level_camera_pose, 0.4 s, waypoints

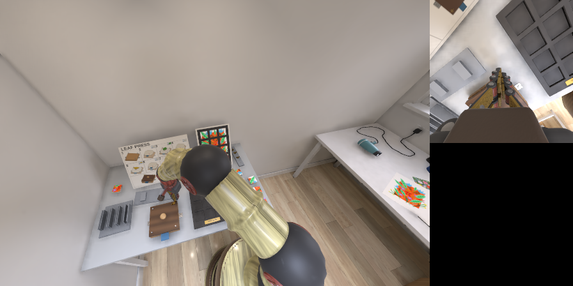R -229 854 350, -2 100 0, 93 2 -36, 0. Base. Camera 924, 0 73 68, 100 0 0
R443714338498600500593502464000 B500500500

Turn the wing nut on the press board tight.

R446710334499600500593501464000
